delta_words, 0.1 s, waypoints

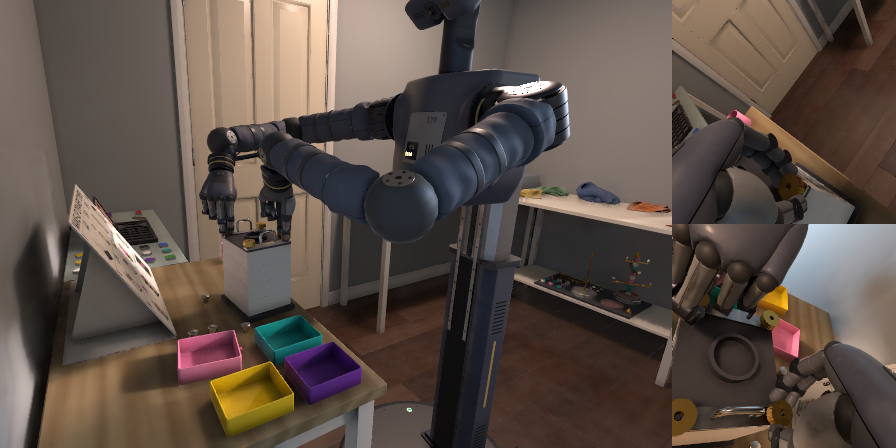R -250 248 850, 1 100 0, 17 0 -99, 17, tips 11 30 124, 24 61 124, 7 64 125, -10 40 60, -21 40 54. L -111 247 814, -1 100 0, 17 0 -99, 17, tips 19 -31 124, 23 -64 125, 6 -61 124, -10 -40 61, -21 -40 55. Base. Camera 437, 1 26 97, 100 -3 0

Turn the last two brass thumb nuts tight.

R left 1 up 1 cw 24 close 16t509520494i499492498m499488496r500501496l500501497 L right 1 up 1 away 1 cw 24 close 16t495480493i499510496m500507497r500499496l500499497 B500500501
